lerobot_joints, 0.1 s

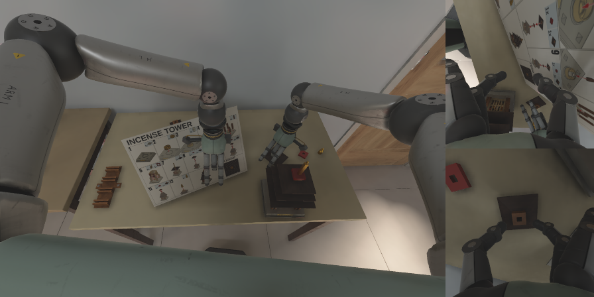R joints 83 24 -112 66 -64 5 -4, 611 -203 57, -1 1 -100, -74 67 1, 45, tips 0 -32 145, 23 103 129, 0 31 147, -23 103 129. L joints 99 20 -112 106 -69 3 0, 474 67 174, 0 0 -100, 100 8 0, 46, tips 0 33 145, 23 -101 131, 0 -31 147, -23 -100 131. Torso joints 806. Base. Camera 128 6 741, 57 5 -82, 9 -100 0
{"right_j1.pos": 83.0, "right_j2.pos": 23.7, "right_j3.pos": -112.0, "right_j4.pos": 65.8, "right_j5.pos": -64.5, "right_j6.pos": 4.6, "right_j7.pos": -3.9, "right_grip.pos": 36, "right_thumb_x.pos": 0.0, "right_thumb_y.pos": -32.3, "right_thumb_z.pos": 144.8, "right_index_x.pos": 23.0, "right_index_y.pos": 102.7, "right_index_z.pos": 129.2, "right_middle_x.pos": 0.0, "right_middle_y.pos": 30.6, "right_middle_z.pos": 146.8, "right_ring_x.pos": -23.0, "right_ring_y.pos": 102.6, "right_ring_z.pos": 129.3, "left_j1.pos": 99.3, "left_j2.pos": 19.5, "left_j3.pos": -112.2, "left_j4.pos": 105.7, "left_j5.pos": -69.4, "left_j6.pos": 3.2, "left_j7.pos": -0.2, "left_grip.pos": 36, "left_thumb_x.pos": 0.0, "left_thumb_y.pos": 32.7, "left_thumb_z.pos": 144.8, "left_index_x.pos": 23.0, "left_index_y.pos": -101.0, "left_index_z.pos": 130.7, "left_middle_x.pos": 0.0, "left_middle_y.pos": -31.1, "left_middle_z.pos": 146.7, "left_ring_x.pos": -23.0, "left_ring_y.pos": -100.3, "left_ring_z.pos": 131.2, "t1.pos": 805.6, "forward.pos": 0.0, "left.pos": 0.0, "turn_left.pos": 0.0}

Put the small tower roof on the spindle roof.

{"right_j1.pos": 82.2, "right_j2.pos": 23.3, "right_j3.pos": -112.3, "right_j4.pos": 64.7, "right_j5.pos": -63.9, "right_j6.pos": 4.6, "right_j7.pos": -4.4, "right_grip.pos": 33, "right_thumb_x.pos": 0.0, "right_thumb_y.pos": -29.3, "right_thumb_z.pos": 144.8, "right_index_x.pos": 23.0, "right_index_y.pos": 102.6, "right_index_z.pos": 129.2, "right_middle_x.pos": 0.0, "right_middle_y.pos": 26.6, "right_middle_z.pos": 146.9, "right_ring_x.pos": -23.0, "right_ring_y.pos": 102.5, "right_ring_z.pos": 129.3, "left_j1.pos": 99.3, "left_j2.pos": 19.5, "left_j3.pos": -112.2, "left_j4.pos": 105.7, "left_j5.pos": -69.4, "left_j6.pos": 3.3, "left_j7.pos": -0.3, "left_grip.pos": 37, "left_thumb_x.pos": 0.0, "left_thumb_y.pos": 33.0, "left_thumb_z.pos": 144.8, "left_index_x.pos": 23.0, "left_index_y.pos": -103.5, "left_index_z.pos": 128.2, "left_middle_x.pos": 0.0, "left_middle_y.pos": -31.6, "left_middle_z.pos": 146.7, "left_ring_x.pos": -23.0, "left_ring_y.pos": -103.4, "left_ring_z.pos": 128.2, "t1.pos": 805.6, "forward.pos": 0.1, "left.pos": 0.1, "turn_left.pos": 0.0}
